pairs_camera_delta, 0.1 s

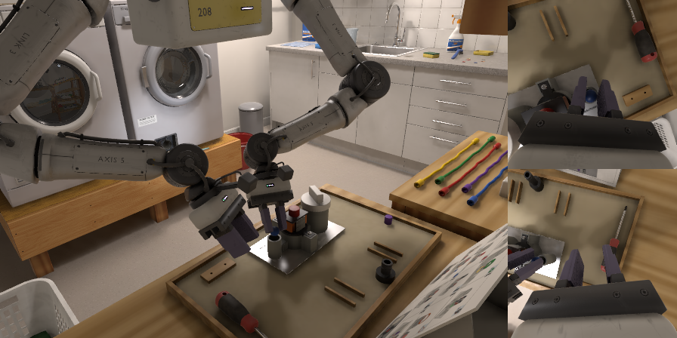R -19 132 668, 59 79 14, -35 41 -84, 34. L 47 125 809, 19 95 -23, -97 14 -21, 21. Base. Camera 570, -4 -90 -43

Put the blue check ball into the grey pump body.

L: position x=+0 y=+7 z=+5 grip=-3 | base forward=+0 left=+0 turn_left=+0.0
